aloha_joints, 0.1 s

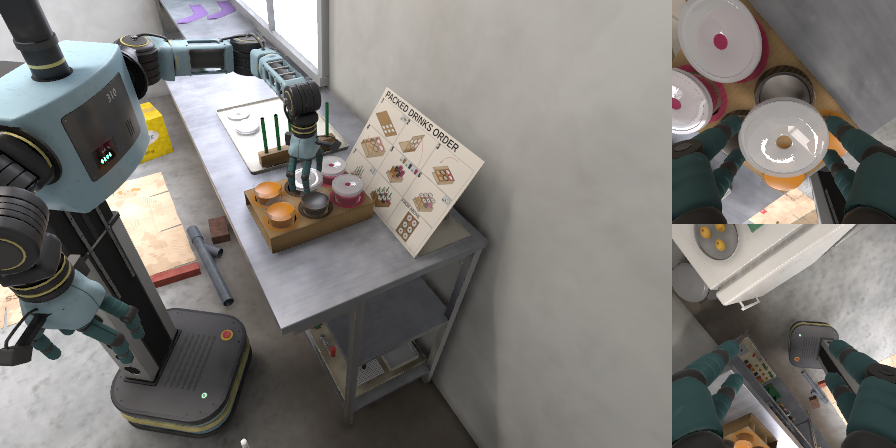R joints 129 102 -102 126 -80 116 22, 308 -413 1188, 0 1 -100, -100 -9 0, 84, tips 18 -50 132, 19 50 131, -19 50 131, -19 -50 131. L joints 79 43 -81 99 -97 92 -44, 485 170 1049, 0 0 -100, -16 -99 0, 77, tips 19 47 131, 19 -47 131, -19 -47 131, -19 48 132. Torso joints 807. Base. Camera 673 -648 1698, -9 71 -70, 99 14 1
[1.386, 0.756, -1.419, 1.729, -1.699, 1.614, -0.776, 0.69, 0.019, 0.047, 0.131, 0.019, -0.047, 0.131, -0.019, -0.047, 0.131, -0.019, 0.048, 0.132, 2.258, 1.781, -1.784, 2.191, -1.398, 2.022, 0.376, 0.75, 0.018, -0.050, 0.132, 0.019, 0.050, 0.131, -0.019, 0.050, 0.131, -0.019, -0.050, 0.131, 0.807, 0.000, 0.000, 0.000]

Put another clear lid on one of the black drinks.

[1.375, 0.727, -1.429, 1.676, -1.714, 1.595, -0.800, 0.56, 0.019, 0.044, 0.131, 0.019, -0.043, 0.132, -0.019, -0.042, 0.132, -0.019, 0.043, 0.132, 2.258, 1.780, -1.784, 2.190, -1.399, 2.022, 0.375, 0.75, 0.018, -0.050, 0.132, 0.019, 0.050, 0.131, -0.019, 0.050, 0.132, -0.019, -0.050, 0.131, 0.807, 0.000, 0.000, 0.000]
